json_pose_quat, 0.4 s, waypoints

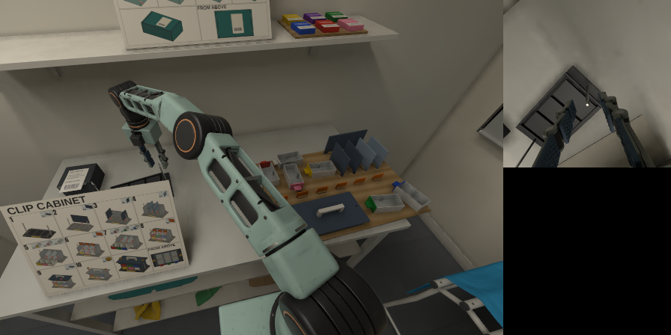R 637 350 145, 1 0 -100, -34 -94 -1, 44. Base. Head -12 47. Camera -2 119 740, 66 -14 -73, -21 -98 0
{"arm": {"position": [0.637, 0.350, 0.145], "rotation": [0.001, -0.985, 0.175, -0.007], "gripper": 0.044}, "base": [0.000, 0.000, 0.000], "head": [-0.211, 0.824]}

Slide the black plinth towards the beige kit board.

{"arm": {"position": [0.637, 0.349, 0.138], "rotation": [0.002, -0.985, 0.175, -0.008], "gripper": 0.004}}
